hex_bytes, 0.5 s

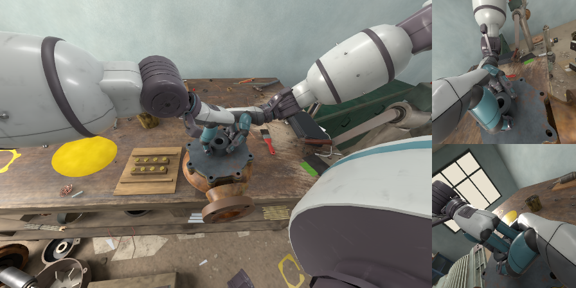R 14 337 313, -54 39 -75, -81 2 59, 57, tips 18 21 153, 28 97 155, 4 98 155. L 9 348 308, 1 100 0, -78 1 -62, 54, tips 22 -21 153, 31 -97 155, 5 -95 154. Base. Head -38 48. Camera 557, 0 74 67, 100 0 0

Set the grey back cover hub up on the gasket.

7BB8008187FB801811A548008008008008008008008008008007F9849800800800AAD800800800800800800800800800800800800800800
